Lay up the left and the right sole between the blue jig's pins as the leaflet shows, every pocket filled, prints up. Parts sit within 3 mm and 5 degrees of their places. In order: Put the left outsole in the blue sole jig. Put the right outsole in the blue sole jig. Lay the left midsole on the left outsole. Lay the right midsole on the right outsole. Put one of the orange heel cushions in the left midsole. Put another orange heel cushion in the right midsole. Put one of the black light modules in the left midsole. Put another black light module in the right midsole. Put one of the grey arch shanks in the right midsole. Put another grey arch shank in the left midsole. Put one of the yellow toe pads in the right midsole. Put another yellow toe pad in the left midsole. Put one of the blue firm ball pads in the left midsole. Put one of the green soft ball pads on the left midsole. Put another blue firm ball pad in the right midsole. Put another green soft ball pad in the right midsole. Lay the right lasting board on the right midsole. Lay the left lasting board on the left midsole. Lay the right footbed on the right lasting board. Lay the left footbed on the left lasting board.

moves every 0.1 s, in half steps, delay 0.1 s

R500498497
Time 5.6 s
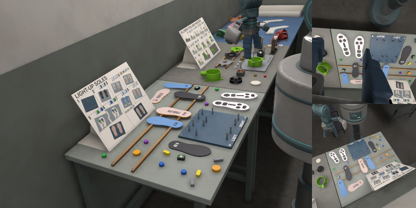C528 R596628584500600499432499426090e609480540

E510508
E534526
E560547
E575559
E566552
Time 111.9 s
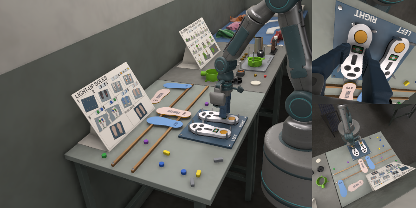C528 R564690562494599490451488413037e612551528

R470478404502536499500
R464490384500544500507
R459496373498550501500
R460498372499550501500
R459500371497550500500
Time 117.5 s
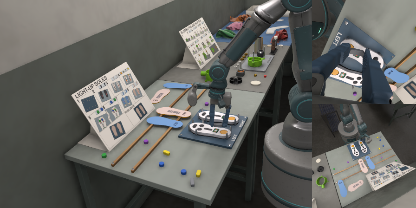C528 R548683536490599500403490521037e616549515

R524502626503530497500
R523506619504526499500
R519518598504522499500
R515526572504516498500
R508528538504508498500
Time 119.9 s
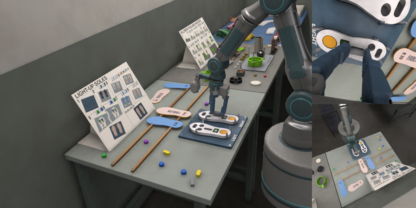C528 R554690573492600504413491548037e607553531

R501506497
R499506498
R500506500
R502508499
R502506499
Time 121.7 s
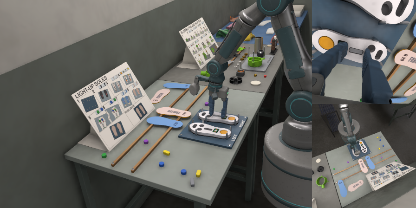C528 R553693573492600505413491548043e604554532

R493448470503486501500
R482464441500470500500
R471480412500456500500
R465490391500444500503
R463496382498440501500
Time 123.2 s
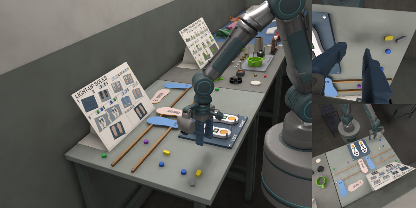C528 R528683498494600495435493424046e600553506

R463502383497438499500
R463512387497442499500
R466524395498446501500
R476540419498458500500
R484548448496474501500
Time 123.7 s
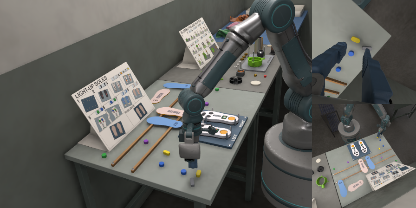C528 R517686467499600493486492401046e587559494

R492542474496486500500
R498528490
R502514498
R502504500
hold
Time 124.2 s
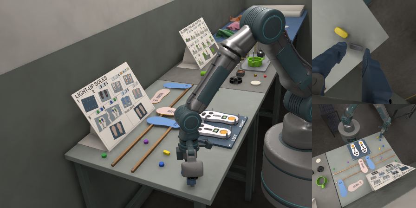C528 R515695459500600491499491400046e580565489

hold
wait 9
R502502504
R500508506
R500512504
R500514502
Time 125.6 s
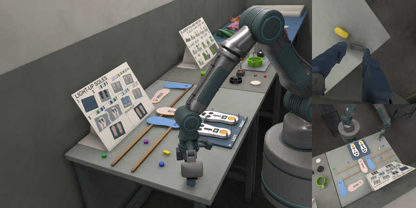C528 R515697460500600491499491400046e579565489

R502512502
R502510502
hold
hold
R504496500500500500488
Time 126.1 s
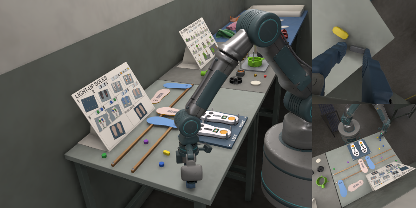C528 R514700460500600491499491400046e577567489

hold
R502498500
hold
hold
hold
R502472500500500502497
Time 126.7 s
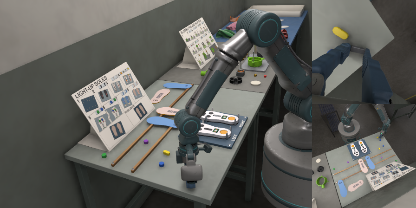C528 R514700460500600491499491400037e577567489

R504444504500498502497
R512430520500492500500
R520432542500484500500
R531448577500472500500
R544466605500460498500
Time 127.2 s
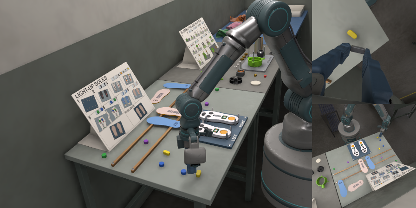C528 R517686467500600490508490401037e585560493

R550484621502454498500
R552496625504452499500
R550500624504452499500
R552500622503452499500
R553500624503452499500
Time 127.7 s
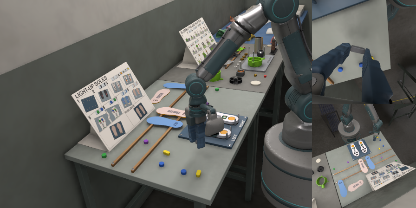C528 R530683499504599490549490414037e596554507

R551500625504452500500
R550502622506452499500
R549506617504454498500
R541514600504462499500
R532522576504472499497
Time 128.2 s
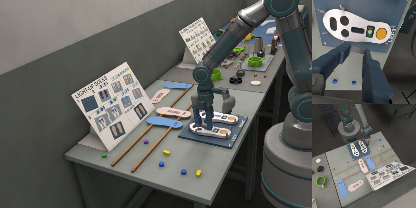C528 R543684532506600493582490443037e603552517

R517528541504484499500
R505526513503494498497
R503516501
R502504499501500502497
hold
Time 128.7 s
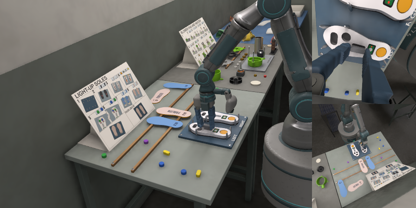C528 R546690539508600495587491451037e599554521

hold
hold
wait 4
R502500499499500498500
R504502500496500497500
R504506500496500497500
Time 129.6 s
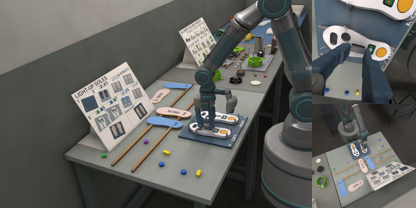C528 R546690539508600495587490451037e599554521

R503508501
R503508501
R503508501
R502506499
R502502499
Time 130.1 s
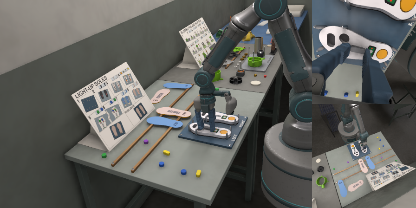C528 R546693539509599493587489452037e597555522

R503498498500500500497
hold
R504498500500500500510
R504498500500500500506
hold
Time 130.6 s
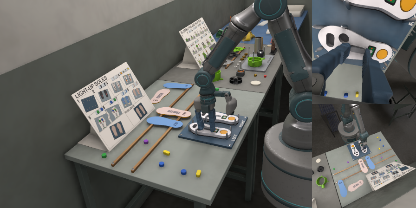C528 R546693539509599494587489451037e597555522

R502498499
hold
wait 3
R502486499
R502476499
hold
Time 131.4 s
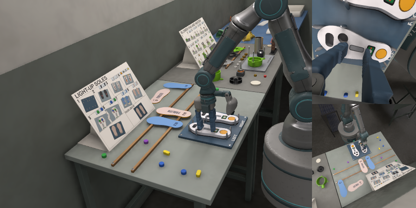C528 R547692539509599494587489451043e598554522

R501492502
R493498513502500503500
R488498523507500508500
R486498524507500508500
R491496517506500506500
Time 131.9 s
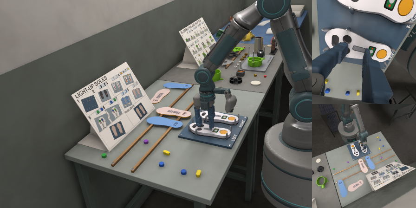C528 R545690542506600496587492451043e599554522

R496498509
R499498503501500502500
R500502500
R502506499
hold
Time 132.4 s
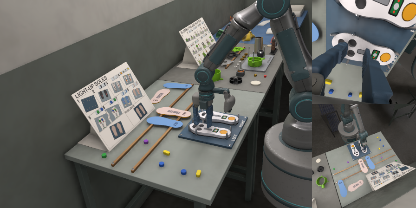C528 R543691544504600498587496451043e599554522

hold
hold
R502498499501500502500
R503502501
R503504501501500502500
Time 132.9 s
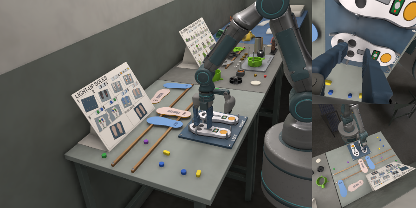C528 R543691544503600498587497451043e599554522

R503506501
R502506499
R502506499
R502504499
hold
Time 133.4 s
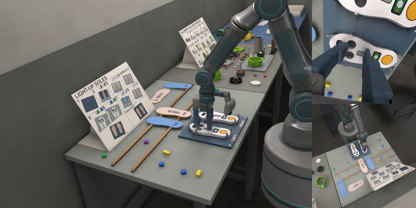C528 R543693544503600499587497451043e597555523

hold
R502486499
R503476498
R504480500
R503492498
R509498488495500496500
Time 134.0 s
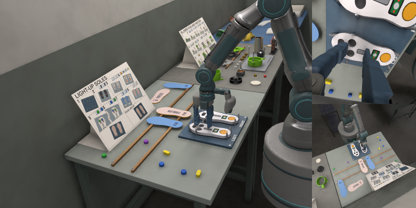C528 R544690544502600499587497451043e600554522

R517498477493500492500
R519498476493500492500
R514498481494500494500
R509498491
R503498498499500498500
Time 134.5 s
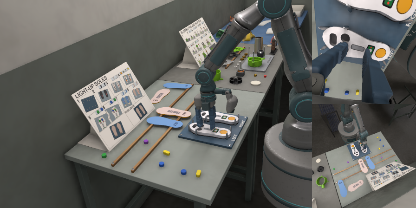C528 R547690539508600494587490451043e600554521

hold
hold
hold
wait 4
R502474499
R498454497
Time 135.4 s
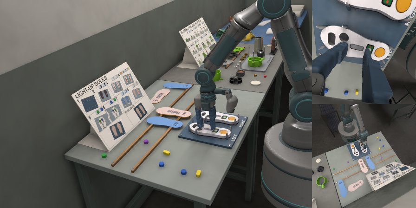C528 R547690539509599494587489451043e599554521

R474458482500502500500
R444474465500506500500
R416488449500508500500
R399494439500510500496
R392496435500510500500
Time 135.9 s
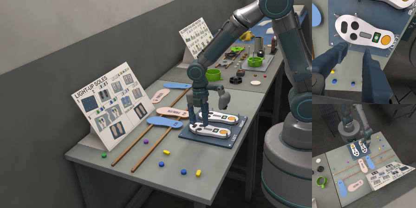C528 R535682532509599494585489448043e598554518

R391500434500510500500
R395510436499510503500
R401522442499510503500
R426538455498508501500
R452550469498506501500
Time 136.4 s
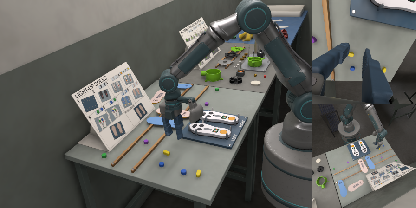C528 R506685515509599494579489440039e577564513

R476544485
R492528496
R500512500
R503502500500500503500
hold
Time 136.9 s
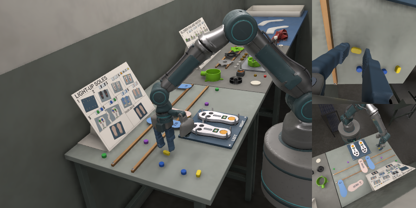C528 R499695511509599494578489438039e568571512

hold
hold
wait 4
R500504503
R498512504
R497516502
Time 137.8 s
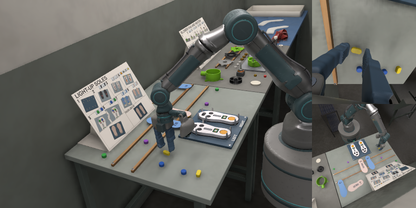C528 R499695511508599494578490438039e568571512

R500518500
R503516500
R503512500
hold
hold
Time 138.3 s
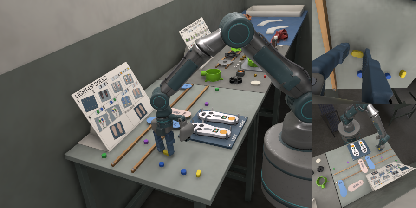C528 R498700512508599494578490438039e565573512

R503496500500500500488
hold
hold
hold
hold
